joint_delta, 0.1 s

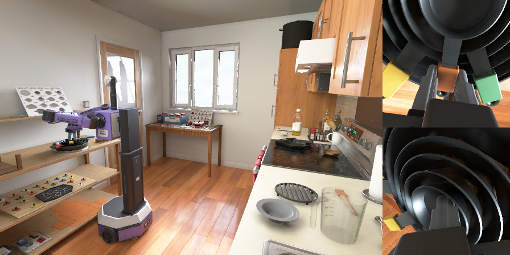R joints 103 2 63 67 -14 -70 34, 489 129 89, -26 47 -84, 42 -73 -54, 0. L joints 112 52 72 129 -50 -97 99, 375 145 112, 0 0 -100, -9 -100 0, 25. Torso joints 706. Base. Camera -1266 1535 574, 34 -92 -19, -94 -34 0

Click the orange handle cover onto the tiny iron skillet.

R492492494493496501499500 L509501501498511495498475 T499 B500500500
